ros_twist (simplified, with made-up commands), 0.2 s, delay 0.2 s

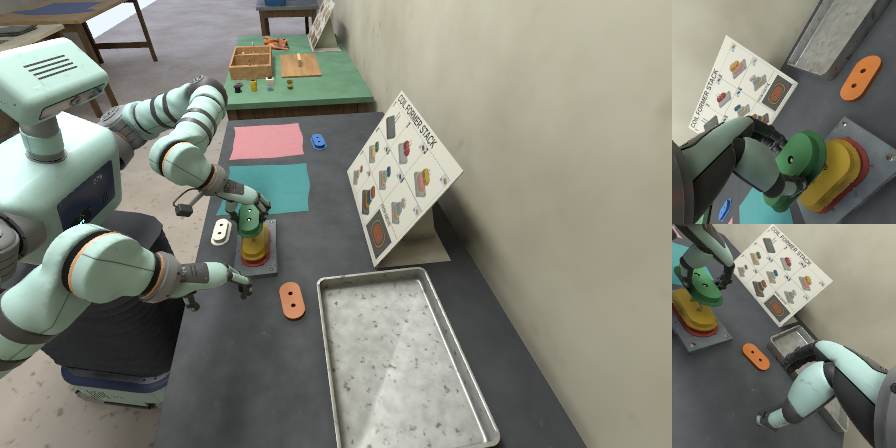R 600 -266 952, -5 12 -99, 87 49 2, 64, tips 13 1 104, 18 77 106, 3 78 105. L 573 -28 917, -4 20 -98, -96 -27 -1, 40, tips 12 -12 104, 17 -65 106, 3 -63 105. Base. Camera 824 -557 1403, -8 74 -67, 99 11 0

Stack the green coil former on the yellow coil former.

right_twist: {linear: {x: 0.000, y: 0.000, z: 0.000}, angular: {x: 0.00, y: 0.00, z: 0.00}}
right_gripper: {position: 0.064}
right_thumb: {thumb_x: 0.000, thumb_y: 0.000, thumb_z: 0.000}
right_index: {index_x: 0.000, index_y: 0.000, index_z: 0.000}
right_middle: {middle_x: 0.000, middle_y: 0.000, middle_z: 0.000}
left_twist: {linear: {x: 0.000, y: 0.001, z: -0.111}, angular: {x: 0.00, y: 0.00, z: 0.00}}
left_gripper: {position: 0.025}
left_thumb: {thumb_x: 0.000, thumb_y: 0.000, thumb_z: 0.000}
left_index: {index_x: 0.000, index_y: 0.000, index_z: 0.000}
left_middle: {middle_x: 0.000, middle_y: 0.000, middle_z: 0.000}
cmd_vel: {linear: {x: 0.000, y: 0.000}, angular: {z: 0.00}}
